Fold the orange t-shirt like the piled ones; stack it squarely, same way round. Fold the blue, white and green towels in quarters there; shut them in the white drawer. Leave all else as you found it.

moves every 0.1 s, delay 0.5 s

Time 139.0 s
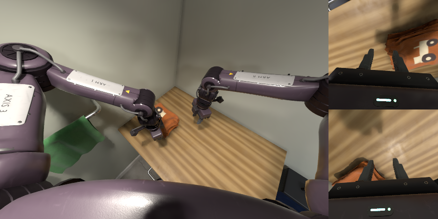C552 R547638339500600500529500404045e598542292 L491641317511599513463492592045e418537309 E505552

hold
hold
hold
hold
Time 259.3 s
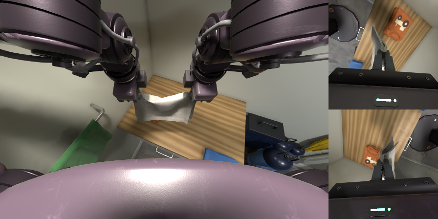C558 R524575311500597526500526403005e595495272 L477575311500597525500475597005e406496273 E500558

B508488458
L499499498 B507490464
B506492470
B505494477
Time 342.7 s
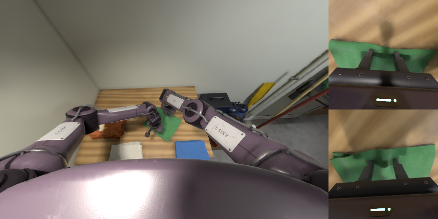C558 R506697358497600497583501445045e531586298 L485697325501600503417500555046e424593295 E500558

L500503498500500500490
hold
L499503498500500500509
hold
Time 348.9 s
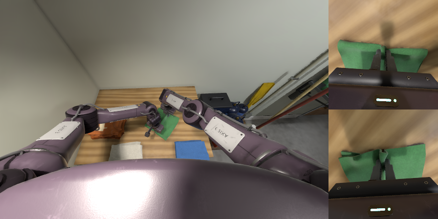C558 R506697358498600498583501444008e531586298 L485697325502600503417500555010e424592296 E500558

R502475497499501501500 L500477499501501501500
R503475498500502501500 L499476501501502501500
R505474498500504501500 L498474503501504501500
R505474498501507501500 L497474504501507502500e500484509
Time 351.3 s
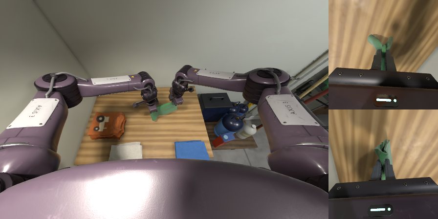C558 R516660363491598517532519407008e575562308 L478661351497598519468481593009e420564306 E500558

R501499504502508500500 L499499513502508500500
R501498503502508501500 L499498513502507500500
R500499502502507501500 L499498511502506500500
R500499502501506500500 L500499509501506500500
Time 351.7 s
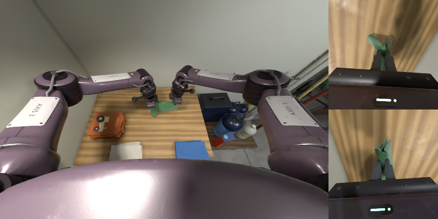C558 R516660365493597522515523404008e575563308 L478660360500597523484477596008e421563306 E500558

L499499505
hold
L500499499501501500500
hold
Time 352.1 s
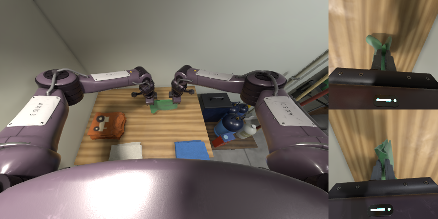C558 R517660367495597525505525403008e575564308 L477660366502597525495475597008e422562307 E500558

hold
L500499498
hold
hold
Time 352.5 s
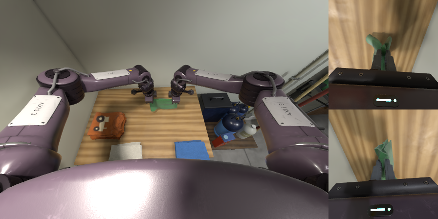C558 R516660368496597526500526403008e574564308 L477660369503597525499475597008e423562307 E500558

hold
hold
hold
hold
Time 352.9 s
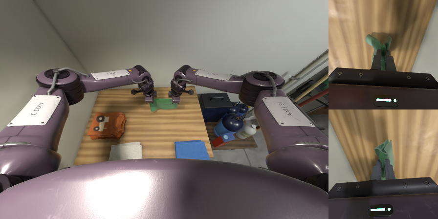C558 R516660368496597526500526403008e574564308 L477660369504596526500474597008e422562307 E500558

B497500500
B488501502
B475501504
R500497495501501500500 B462501505
B452502506
R500496493 B444503507
B440503508
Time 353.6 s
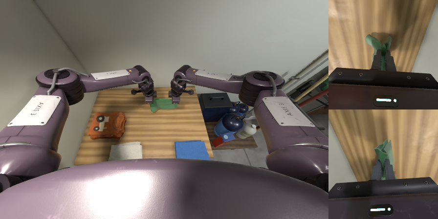C559 R516660367496597525500525403008e574564306 L477661368504597526500474597008e422562305 E500558

B439502509
B442502508
B447502507
B454502506
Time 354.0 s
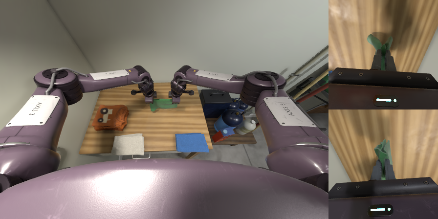C558 R516660367496596526500526403008e575564309 L477660367504596526500474597008e422562309 E500558

B463502505
B475501504
B488500502
R501501502
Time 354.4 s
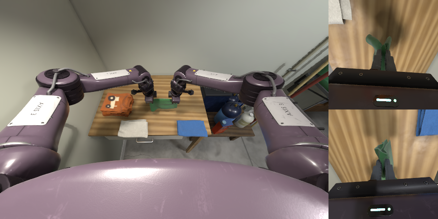C558 R516660369497596526500526404008e574565312 L477660369504596526500474597008e423562311 E500558

hold
hold
hold
hold
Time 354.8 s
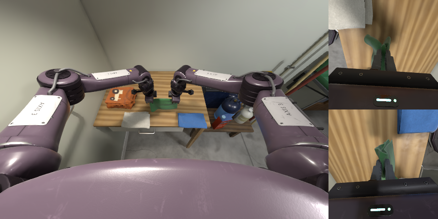C558 R516660370497596526500526404008e574565311 L477660370504596526500474596008e423562310 E500558

hold
hold
hold
hold
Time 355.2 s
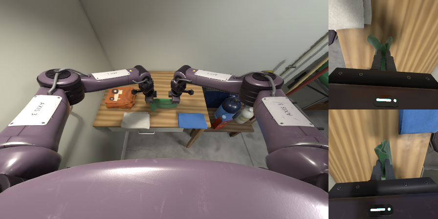C558 R516661368496597526500526403008e573565306 L477661368504597526500474597008e423562305 E500558

hold
hold
hold
hold
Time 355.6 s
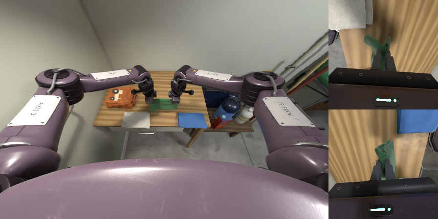C558 R516660368496596526500526404008e574564308 L477660369504596526500474597008e422562308 E500558

hold
R500499499
hold
hold
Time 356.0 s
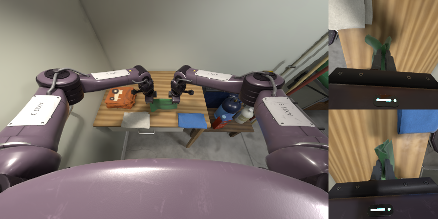C558 R516660368496596526500526403008e574565308 L477660369504597526500474597008e422562307 E500558

hold
hold
hold
hold
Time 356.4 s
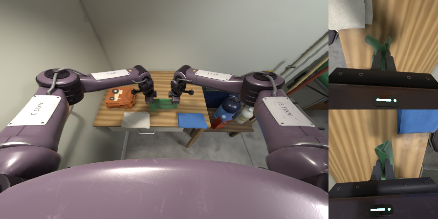C558 R516660368496596526500526403008e574565308 L477660369504597526500474597008e422562307 E500558

hold
hold
hold
R500502503502501500500 L500501503502501500500
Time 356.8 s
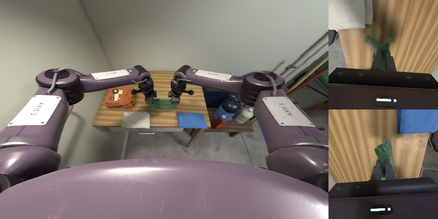C558 R516660368496596526500526403008e574564308 L477660369504597526500474597008e422562307 E500558

R500505507504502500500 L500504507504501500500
R500507509505501500500 L499506508506501501500
R501508508506500500500 L499507508507501500500
R501508507507500500500 L500508507506500500500
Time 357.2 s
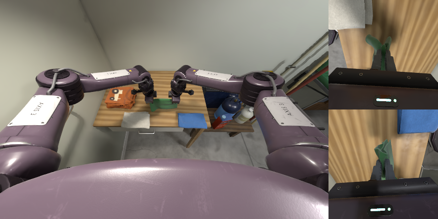C558 R516660368496596526500526403008e574564308 L477660369504597526500474597008e422562307 E500558

R500508506507500500500 L500508505506499500500
R500508505507500500500 L500508504507500500500
R500508504507500500500 L499508503507500500500
R500509502507500500500 L500509502507500500500
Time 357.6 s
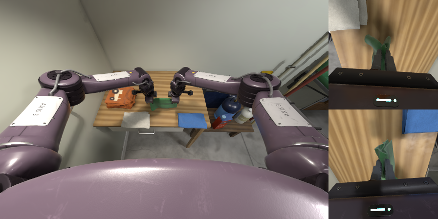C558 R516663372497595532499532405008e573566307 L477663373504594533501467594008e422564306 E500558

R500509501507499500500 L500509501507500500500
R500508500507499500500 L500508499507500500500
R500507497507500500500 L500508497507500500500
R500507491507500500500 L500507491506500500500
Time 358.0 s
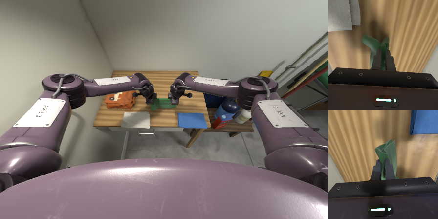C558 R516667375497592540499540408008e573568307 L477667375504591540501460591008e422566306 E500558

R500507485506500500500 L500506485506500500500
R500507479506501499500 L500507479506499500500
R500507475506501499500 L499507475506499500500e495504497
R500507475506500499500 L499507475505499501500
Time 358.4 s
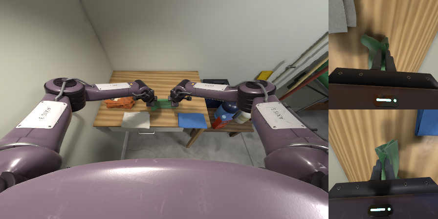C558 R516671376497587549500549413008e574571306 L477671376504587549501451587008e421569305 E500558

R501508477505500499500e502503498 L500508477505500501500
R500509478505501500500 L500509478505500501500
R499510479505501500500 L500510479505499501500
R500511479504500499500 L500511479504499500500
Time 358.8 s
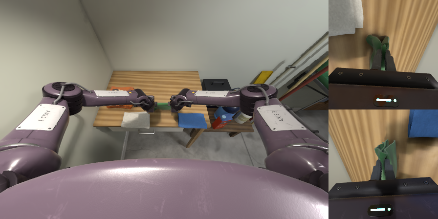C558 R516675369498583556499556417008e577574304 L477675369503582556500444583008e418571303 E500558

R500510480505500499500 L500511480504500500500
R500511480505500499500 L499511480504500501500
R500511481504500499500 L500511481504500500500
R500511482504500500500 L500510482504500500500
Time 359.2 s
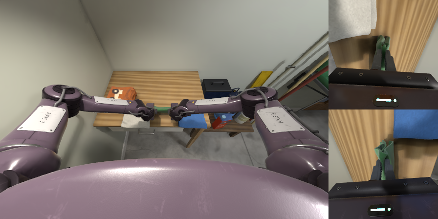C558 R516680358499578563499563422008e579577303 L477679358501578563500437578008e416574301 E500558

R500511482504500500500 L500511482504500500500
R500510483504500500500 L501511483504500500500
R500510484503500500500e489505501 L500510485504500500500e505511497
R500510485503500500500 L500509485503500500500
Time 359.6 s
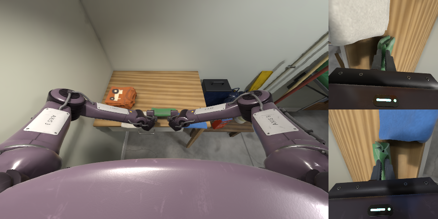C558 R516684350500574567500567426008e578579302 L477684351500575567500433575008e417577301 E500558

R499509487503500500500 L499510485503500500500
R500509487503500500500 L500509487
R501508488503500500500 L501508488502500500500e502511494
R500507490 L501507490502500500500
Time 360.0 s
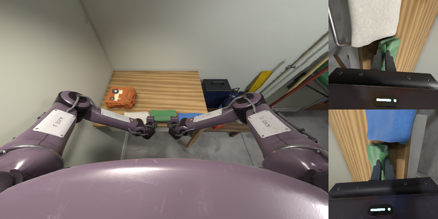C558 R516689343500571570500570429008e576582302 L477689344501571571500429571008e419580301 E500558

R500506491502500500500 L499507491502500500500
R500504494 L500504494
hold
L500501498
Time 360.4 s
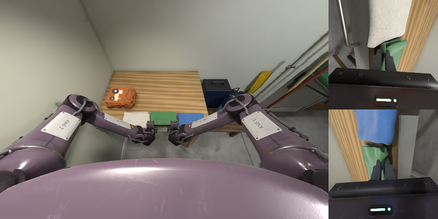C558 R516694337500568573500573432008e572584302 L477693338501568573500427568008e422583300 E500558

hold
R500500499500500500512 L500501498499500500512
hold
hold
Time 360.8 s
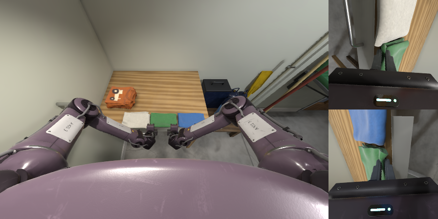C558 R516696335500567574500574433008e569586301 L477696335500566575500425566008e424587299 E500558

hold
hold
hold
R500499499500500500516 L500499499500500500516
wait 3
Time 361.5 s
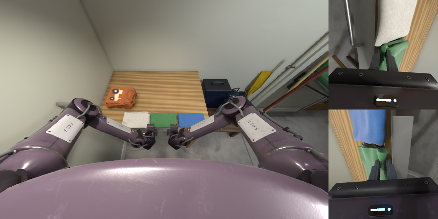C558 R516696335500567574500574433020e569587301 L477696335500567574500426567020e423587298 E500558

R501499499500500500514 L500499499500500500514
L500500499
R500500498 L500500498
R500499496 L501499496
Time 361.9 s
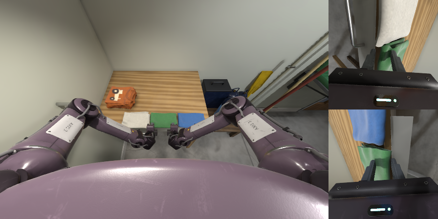C558 R516696335500567574500574433036e569586301 L477696335500567574500426567036e423587298 E500558

R500497494 L500497493
R500495490 L500495490
R500492486 L500492487
R500488483499500500500 L500487483499500500500
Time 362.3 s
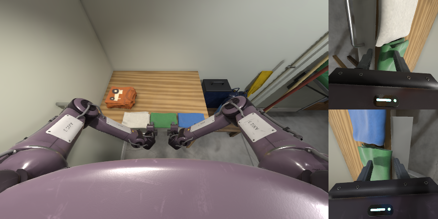C558 R516696335500567574500574433050e569586301 L477696335500567574500426567050e423587298 E500558

R500485483 L499486481499500500497
R500488489499500500500 L496496483501500500500
R500493495499500500500 L494506484504500500500e504513494
R501495498499500500500 L493511485505500500500e497529481
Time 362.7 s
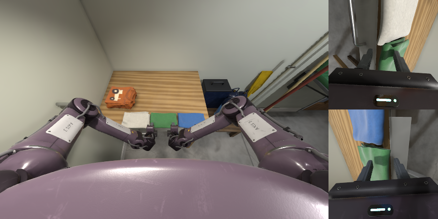C558 R516695332500567574500574433050e569586301 L477695332500567574500426567050e423586298 E500558

R500494498499500500500 L489514486506500500500e495536473
R499493498499500500500 L486516488507500500495e499533472
R500493498499500500500 L485518491507500500500e502528475
R501494498499500500500 L486519494506500500497e503523478
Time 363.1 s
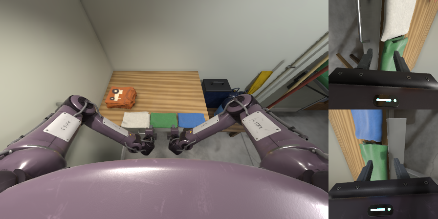C558 R516690326500568573500573432050e572584302 L476691325501567574500426567050e422584300 E500558

R501495499499500500500 L487518496505501500500e501519480
R500495499499500500500 L488517499505501500500e500517479
R500495498 L489517500504500500500e500516479
R500495498499500500500 L491515501503500500496e500514481
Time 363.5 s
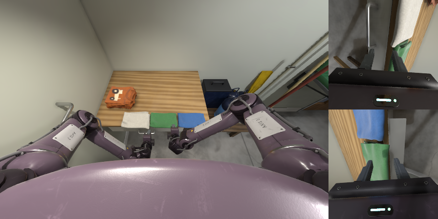C558 R516687325500570572500572430050e576583302 L471699319500560580500420560042e422600287 E500558

R500495499 L494514504503500500500e501512482
R501496498 L496513506e502510484
R501496499 L498511507501500500500e504508487
R500497499 L498509507501500500500e505507490
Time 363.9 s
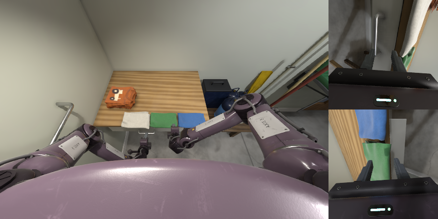C558 R516685325500571571500571429050e577582301 L466706318501555584500416555039e422606280 E500558

R500498499499500500500 L499506503501500500500e504504495
hold
hold
hold
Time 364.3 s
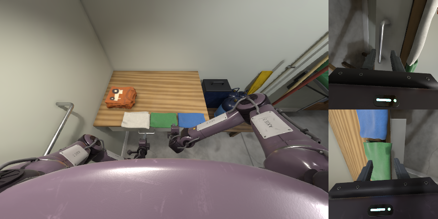C558 R516683325500572570500570428050e579582301 L463713321500551586500414551035e423612272 E500558

hold
L500499500
R500500499
L500499501
